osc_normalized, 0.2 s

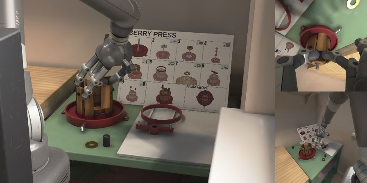R 535 -80 169, 28 29 -91, -72 69 0, 4, tips 0 -17 158, 30 95 176, 0 11 160, -30 94 176. Base. Camera -818 -510 683, 91 22 -36, 24 -97 1

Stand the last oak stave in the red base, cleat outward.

[0.076, 0.117, -0.070, 0.017, -0.028, -0.189, 1.00, 0.000, 0.000, 0.000, 0.000, 0.000, 0.000, 0.000, 0.000, 0.000, 0.000, 0.000, 0.000, 0.000, 0.000, 0.000]
